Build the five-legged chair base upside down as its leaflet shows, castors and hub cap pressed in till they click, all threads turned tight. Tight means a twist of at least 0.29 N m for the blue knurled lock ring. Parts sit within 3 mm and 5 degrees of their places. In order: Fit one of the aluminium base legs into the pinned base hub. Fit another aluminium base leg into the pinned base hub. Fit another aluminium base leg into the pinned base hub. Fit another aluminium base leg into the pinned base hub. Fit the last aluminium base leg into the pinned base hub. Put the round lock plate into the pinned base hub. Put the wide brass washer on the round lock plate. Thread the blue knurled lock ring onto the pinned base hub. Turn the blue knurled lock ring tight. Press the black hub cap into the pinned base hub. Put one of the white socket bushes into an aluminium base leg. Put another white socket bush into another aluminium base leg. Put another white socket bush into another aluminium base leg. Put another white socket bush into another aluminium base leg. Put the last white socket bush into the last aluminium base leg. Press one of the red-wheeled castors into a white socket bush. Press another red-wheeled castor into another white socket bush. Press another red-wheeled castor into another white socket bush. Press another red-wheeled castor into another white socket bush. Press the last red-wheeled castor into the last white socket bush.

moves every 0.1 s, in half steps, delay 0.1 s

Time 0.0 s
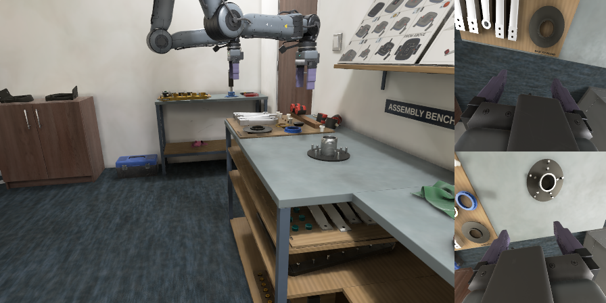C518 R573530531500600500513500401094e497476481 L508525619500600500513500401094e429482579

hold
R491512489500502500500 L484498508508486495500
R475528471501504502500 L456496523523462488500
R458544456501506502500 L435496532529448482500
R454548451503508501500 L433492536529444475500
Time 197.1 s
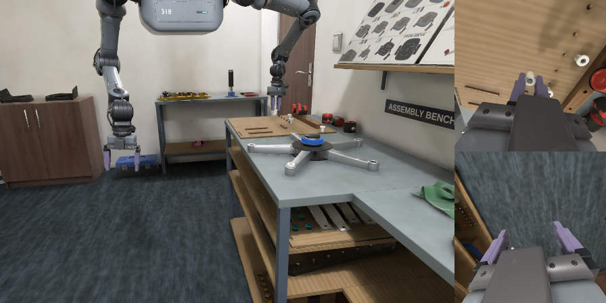C518 R398598506490599493401490491094e369503583 L566573657495600497598505517023e594454612

L456494374494538506500
L456496374493538504500
L456500374493538504500
L458500375493536504500
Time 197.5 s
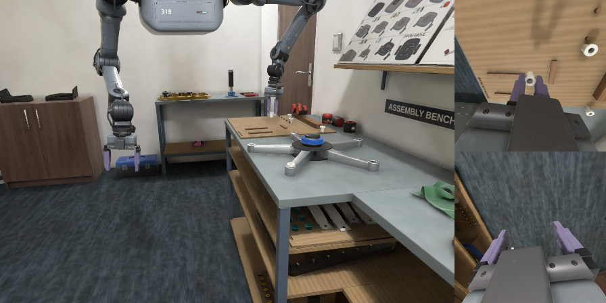C518 R398598506490599493401490491094e369503583 L556571628491599495599508488023e597441607

L458500375493536504500
L457500376495536503500
L456500374494536502500
L457500373492536503500
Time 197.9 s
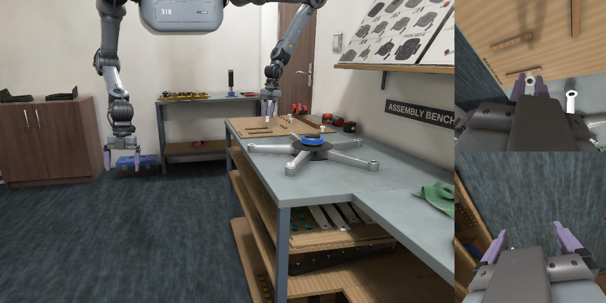C518 R398598506490599493401490491094e369503583 L547571600487599493591509460023e598438605

L458502375492536503500
L458504375492536503500
L457504376492536503500
L457506376491536501500
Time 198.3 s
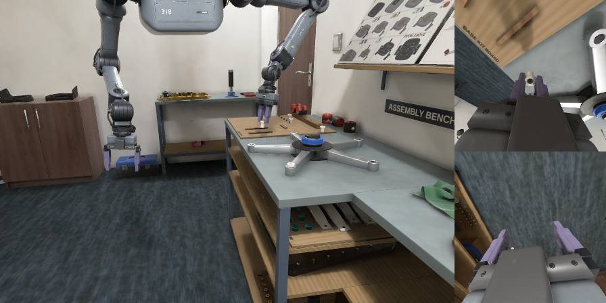C518 R398598506490599493401490491094e369503583 L538572572483598491576507436023e598446602

L458508378491536501500
L460508381491536501500e491576434
L464506390491532501500
L472506416493524500500
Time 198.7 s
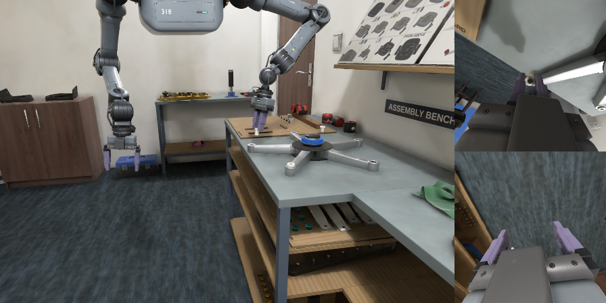C518 R398598506490599493401490491094e369503583 L529573545480597489555502417023e597463591

L480506446496516500500
L489502476498508501500
L498500494
hold
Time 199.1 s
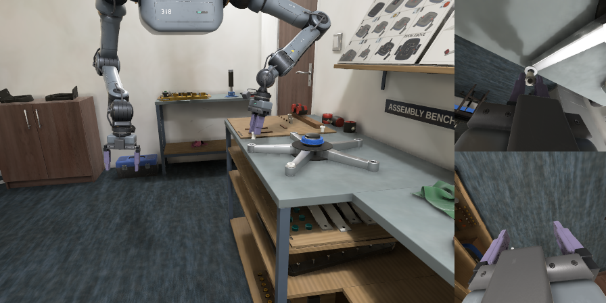C518 R398598506490599493401490491094e369503583 L525574534478597489546500411023e595471582

hold
L490508492501500497500
L481516486502502496500
L486516490
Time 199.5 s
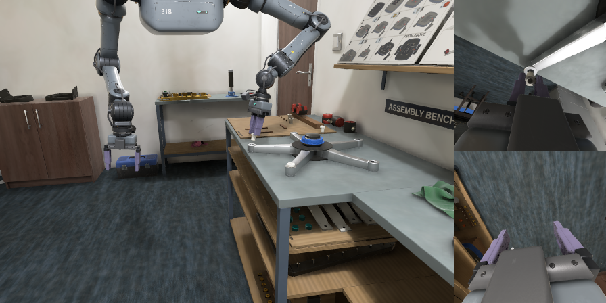C518 R398598506490599493401490491094e369503583 L524576533479597489546500411023e595472581

L496514498
L503512501
L500512500
hold
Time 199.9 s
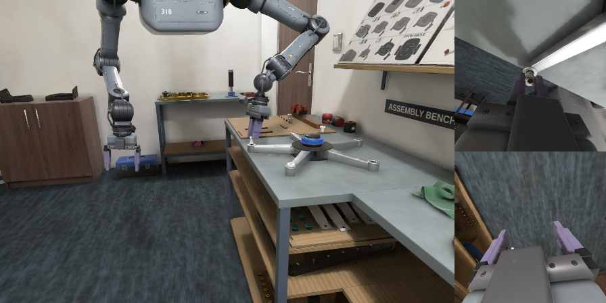C518 R398598506490599493401490491094e369503583 L523579532480597490546500411023e593476579

L500504500
L504502502
L507502503
L503502501502500496500
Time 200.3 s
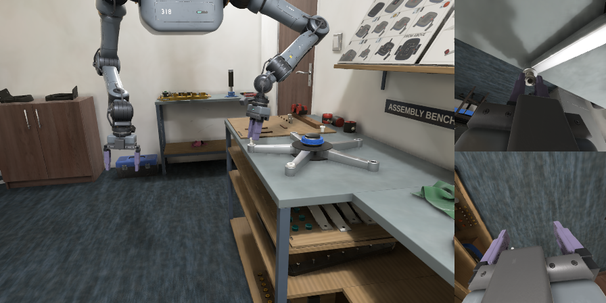C518 R398598506490599493401490491094e369503583 L523579533480597490546500411023e593476579

L501504502506500491500
L496506498510500482500
L493504497513500475500
L493504497511500476500
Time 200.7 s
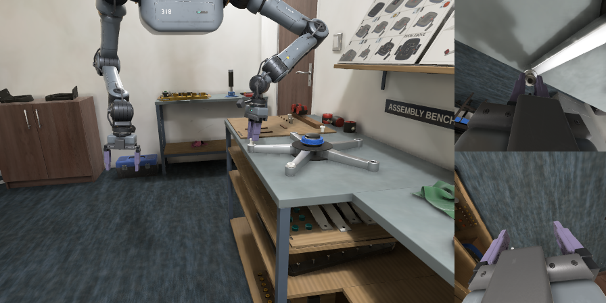C518 R398598506490599493401490491094e369503583 L523580533490599495546501411022e591479575

L492506495510496482500
L495510496507476488500
L497514499502454496500
L497514499498444501500
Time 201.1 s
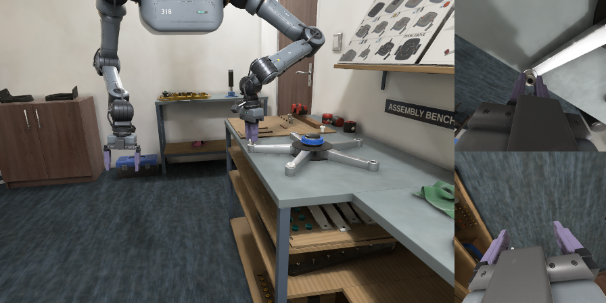C518 R398598506490599493401490491094e369503583 L522581532502600502556501417022e584488564

L498514501498442501500
L497514499500442500500
L497516499500442500500
L500512500498442501500
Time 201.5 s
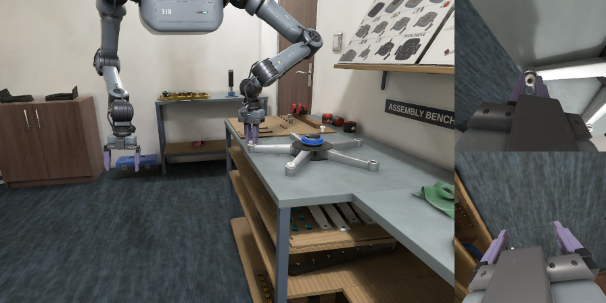C518 R398598506490599493401490491094e369503583 L522583532501600503586500449022e583489567

L500512500498444501500
L500516500500444500500
L500520500499446498500
L500518500499466498500
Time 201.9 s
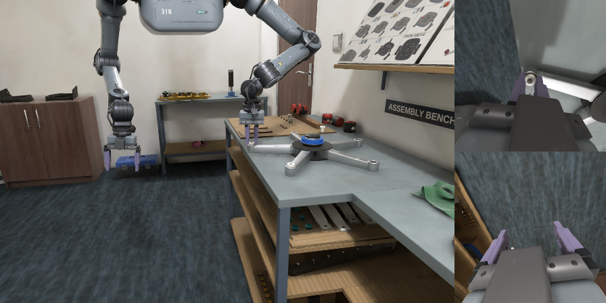C518 R398598506490599493401490491094e369503583 L522584532499600502599501489022e582491570

hold
hold
L500506500
L500502500498498501511
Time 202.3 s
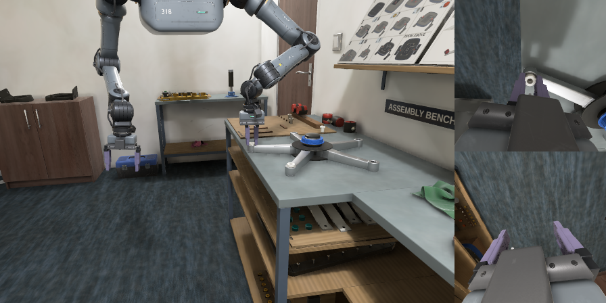C518 R398598506490599493401490491094e369503583 L522585532500600502600500499022e582492570

L500500500
L500500500500500500500
hold
hold
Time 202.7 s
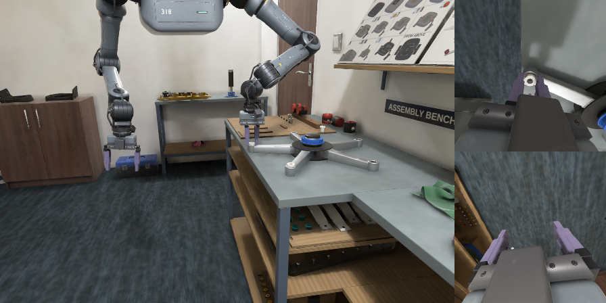C518 R398598506490599493401490491094e369503583 L522585532500600502600500499033e582492571

hold
L500494500
L504470502
L514448510500504500500
L548452538500512500500
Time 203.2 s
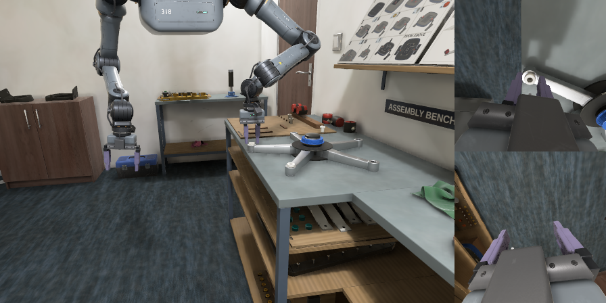C518 R398598506490599493401490491094e369503583 L522582532499600502600501499033e583491570

L578468567500520500500
L592480589500524500500
L591488594498524501500
L586492597498526501500
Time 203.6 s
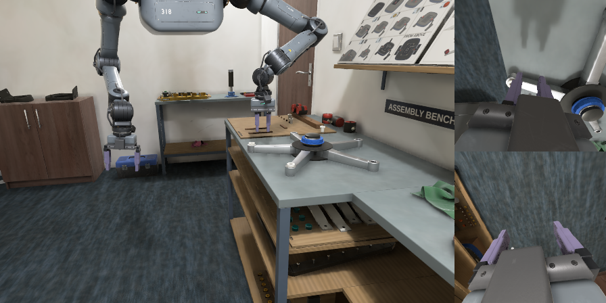C518 R398598506490599493401490491094e369503583 L537573545500600502599500486033e594474584

L582494602500526500500
L575494607500526500500
L568496611498526501503
L563498614498524501500
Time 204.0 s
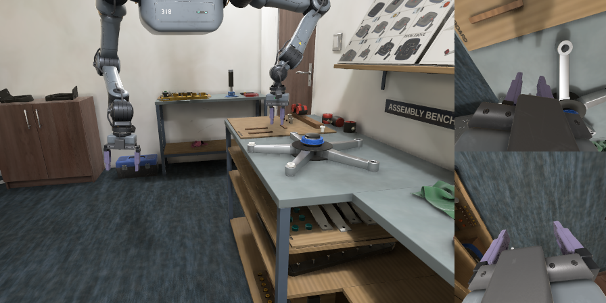C518 R398598506490599493401490491094e369503583 L555572569500600502594500467033e599447600

L561500615498524501504
L559502614498524501500
L557500616498524501500
L558500617500526500500
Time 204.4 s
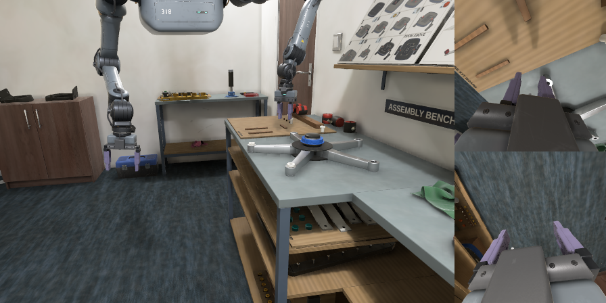C518 R398598506490599493401490491094e369503583 L569572595500600501586501450037e599432603

L556500618499526498500
L552502619499524498500
L548502621500524500503
L542504622500524500500
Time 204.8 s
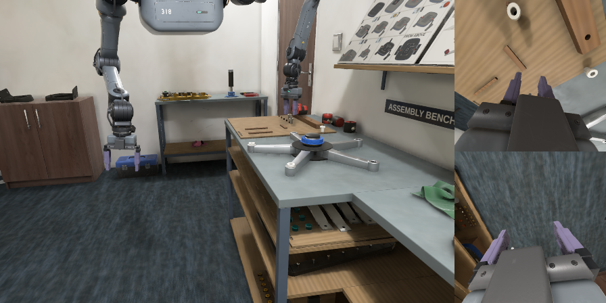C518 R398598506490599493401490491094e369503583 L581572621500600501575500434037e598430604

L537504626500524500500
L529506628500524500500
L524508627499522498500
L517510624499522498500
